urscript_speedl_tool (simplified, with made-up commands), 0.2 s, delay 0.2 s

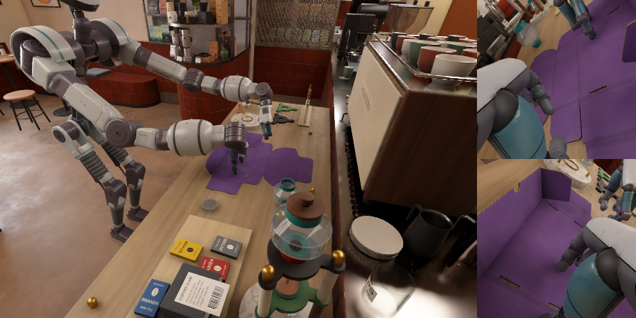R 9 671 924, 1 100 0, 30 0 95, 46, tips 22 13 153, 21 103 154, 8 54 91. L 160 656 1157, 16 98 -14, -1 15 99, 21, tips 25 -29 133, 25 -88 135, 8 -54 93. Base. Camera 693, 1 57 82, 100 -1 0

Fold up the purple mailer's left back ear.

right: speedl(in_tool([0.000, 0.000, 0.000, 0.00, 0.00, 0.00]), a=5)
right: rq_move(154)
right: set_thumb([0.000, 0.000, 0.000])
right: set_index([0.000, 0.000, 0.000])
right: set_middle([0.000, 0.000, 0.000])
left: speedl(in_tool([0.016, -0.022, 0.039, 0.02, -0.02, 0.01]), a=5)
left: rq_move(208)
left: set_thumb([0.000, 0.000, 0.000])
left: set_index([0.000, 0.000, 0.000])
left: set_middle([0.000, 0.000, 0.000])
set_base([0.000, 0.000, 0.00])
